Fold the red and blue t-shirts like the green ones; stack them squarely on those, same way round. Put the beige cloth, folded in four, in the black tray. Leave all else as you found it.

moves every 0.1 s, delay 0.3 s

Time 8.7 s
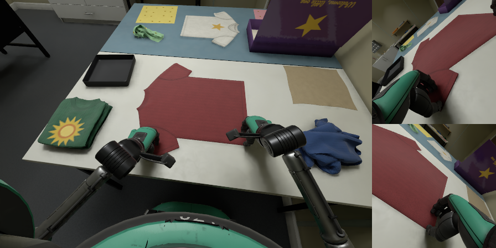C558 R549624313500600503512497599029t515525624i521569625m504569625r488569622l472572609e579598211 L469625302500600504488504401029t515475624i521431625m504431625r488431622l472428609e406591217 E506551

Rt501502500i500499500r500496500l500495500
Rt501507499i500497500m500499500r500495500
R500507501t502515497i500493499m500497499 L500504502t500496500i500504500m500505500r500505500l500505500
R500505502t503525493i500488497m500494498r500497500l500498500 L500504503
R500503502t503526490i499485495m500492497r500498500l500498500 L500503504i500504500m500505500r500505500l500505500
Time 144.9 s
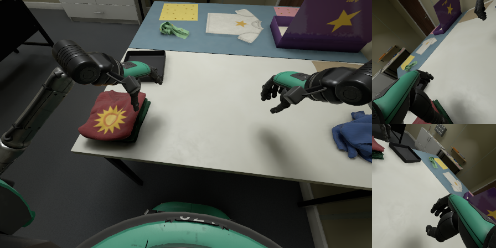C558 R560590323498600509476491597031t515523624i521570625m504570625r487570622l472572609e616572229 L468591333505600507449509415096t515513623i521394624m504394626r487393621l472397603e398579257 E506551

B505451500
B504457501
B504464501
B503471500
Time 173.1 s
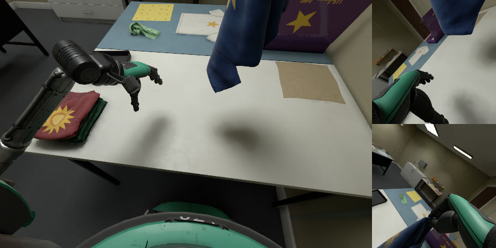C558 R533478337487591540471458586000t515538625i521551626m502547626r487547622l472549609e590517283 L468591333505600507449509414096t515513623i521394624m504394626r487393621l472396603e395580257 E506551

E479399
E479403
E485429
hold
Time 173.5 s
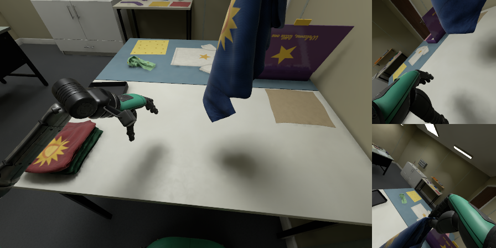C546 R529483335485591540467458585000t515538625i521551626m502547626r487547622l472549609e588522284 L463595329504600508453509412096t515513623i521394624m504394626r487393621l472396603e394584250 E504539

hold
hold
hold
hold
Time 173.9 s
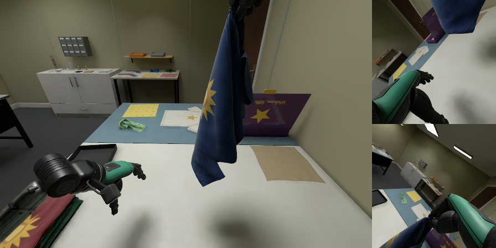C529 R522490335483591539463458582000t515538625i521551626m502547626r487547622l472549609e584529286 L457603324504600508458509410096t515513623i521394624m504394626r487393621l472396603e393591241 E500523

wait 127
E500509
E500533
E500565
E500592
E500601
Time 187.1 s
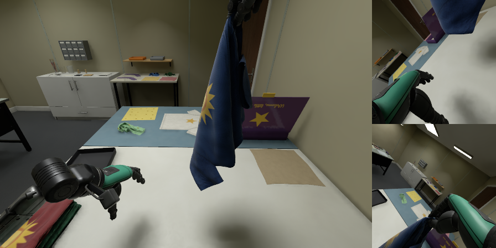C529 R522491335482591539462458582000t515538625i521551626m502547626r487547622l472549609e584529287 L457603324504600508458509410096t515513623i521394624m504394626r487393621l472396603e393592241 E500522

E500588
E500558
hold
hold
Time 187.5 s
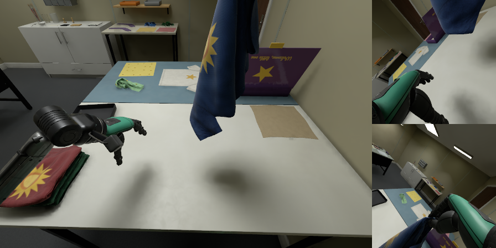C546 R522483337482591538462458582000t515538625i521551626m502547626r487547622l472549609e584522289 L457595326504600508458509410096t515513623i521394624m504394626r487393621l472396603e393584243 E500539

hold
hold
hold
hold
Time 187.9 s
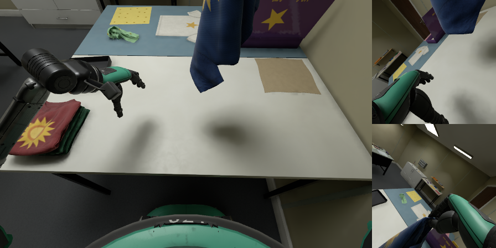C558 R521479340482591538462458582000t515538625i521551626m502547626r487547622l472549609e584517292 L457591329504600508458509409096t515513623i521394624m504394626r487393621l472396603e393580246 E500551

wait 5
R501500499
R503501495499503500500
R505502491498506500500
R506503487497508500500e510494494
R507505485497509499500e515489490
R509507483496510499500e518488488
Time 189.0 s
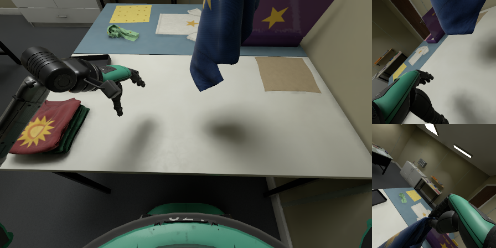C558 R523479338484591538465459584000t515538625i521551626m502547626r487547622l472549609e584517292 L457591329504600508458509409096t515513623i521394624m504394626r487393621l472397603e393579246 E500551

R510508481496511499500e517488487
R511510481495512500500e516489487
R511510480495513500500e513486487
R511512479494513499500e513486486
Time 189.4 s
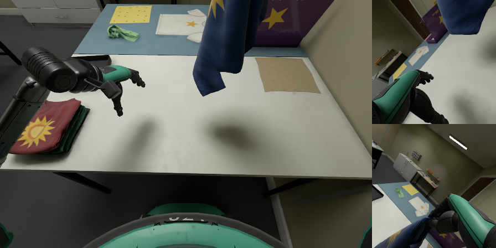C558 R526482332490593535477463590000t515538625i521551626m502548626r487547622l472549609e591512288 L456591329504600508458509409096t515513623i521394624m504394626r487393621l472397603e393580246 E500551

R510513478494513499500e512486486
R511515478494514499500e513486484
R511516478495515499500e513484482
R511517478494515499500e514480477
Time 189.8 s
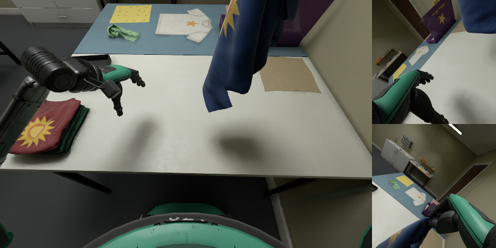C558 R531487323496595530494470595000t515538625i521551626m502548626r487547622l472549609e596507282 L457591329504600508458509409096t515513623i521394624m504394626r487393621l472397603e393579246 E500551

R511517478494515500500e514479474
R511518479494514500500e513480473
R510518480495514501500e511483475
R510519481495514501500e510486477
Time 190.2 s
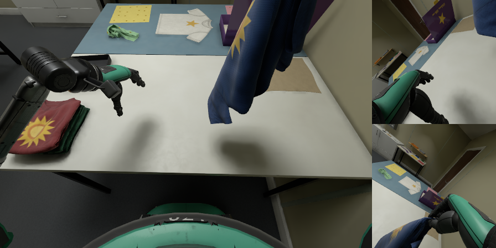C558 R535494315502597523511477597000t515538625i521551626m502548626r487547622l472549609e600502276 L457591329504600508458509409096t515513623i521394624m504394626r487393621l472397603e393579246 E500551

R509520482496514502500e508488479
R508520483496513501500e507490481
R507520484496511501500e505492484
R507519486496510501500e504495487
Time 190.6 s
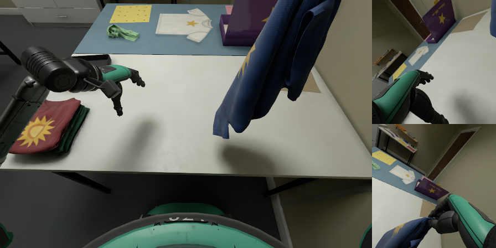C558 R539502307505599516531483594000t515538625i521551626m502548626r487547622l472549609e605495265 L457591329504600508458509409096t515513623i521394624m504394626r487393621l472397603e393579246 E500551

R506517488497510501500e503495489
R505515489497509501500e502496491
R504514491498507501500e502497493
R502513497e502500497
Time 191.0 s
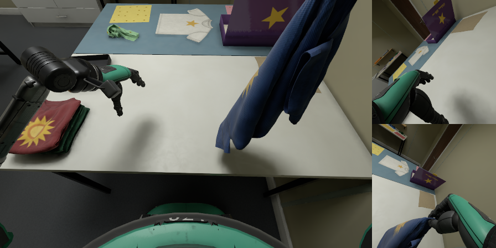C558 R542510301505599511546488588000t515538625i521551626m502548626r487547622l472549609e608492258 L457591329504600508458509409096t515513623i521394624m504394626r487393621l472397603e393579246 E500551

R500514503
R498516507500501499500
R497517509
R496518509e498500502
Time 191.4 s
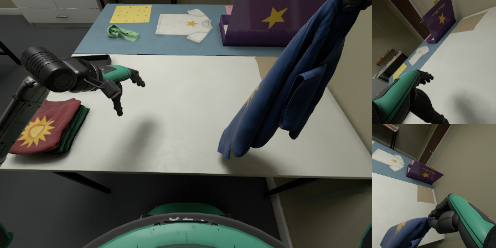C558 R543516298504600508553491584000t515538625i521551626m502548626r487547622l472549609e609491256 L456591329504600508458509409096t515513623i521394624m504394626r487393621l472397603e393580246 E500551

R497518510501499500500e499498498
R497519510502499499500e498499501
R497520511e498501505
R496523512
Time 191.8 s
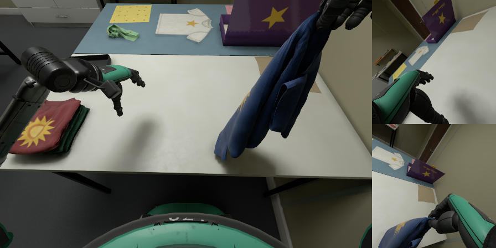C558 R542523302505600508553490584000t515538625i521551626m502548626r487547622l472549609e609492257 L457591329504600508458509409096t515513623i521394624m504394626r487393621l472397603e393579246 E500551

R495523514501500500500
R495523515502500499500
R495523515
R495523515502500499500
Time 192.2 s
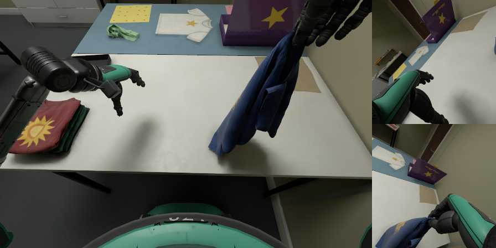C558 R541532307506599510553488584000t515538625i521551626m502548626r487547622l472549609e608492259 L457591329504600508458509409096t515513623i521394624m504394626r487393621l472397603e393579246 E500551

R494524517502500499500
R494525519502500499500
R493525520503500499500e489502515
R493525521503500499500
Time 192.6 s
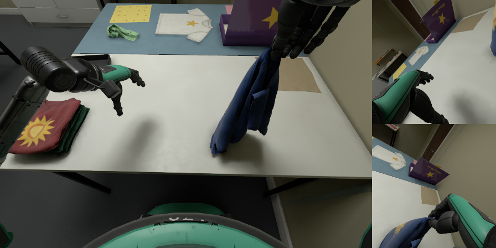C558 R539541313508599512552486584000t515538625i521551626m502548626r487547622l472549609e606494264 L457591329504600508458509409096t515513623i521394624m504394626r487393621l472397603e393579246 E500551

R492525521503499499500
R492525523503499499500
R492525524503499498500
R491525525503500498500
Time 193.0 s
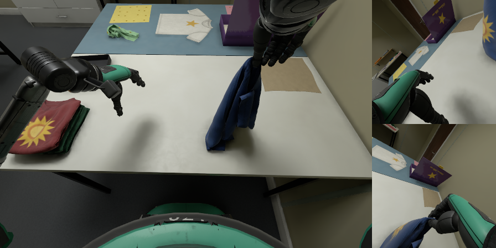C558 R536552322509598515552482584000t515538625i521551626m502548626r487547622l472549609e601496271 L456591329504600508458509409096t515513623i521394624m504394626r487393621l472397603e393580246 E500551

R491525525503500498500e482506518
R490525526503499499500e484509517
R491524526503499499500e485514517
R491525526503499499500
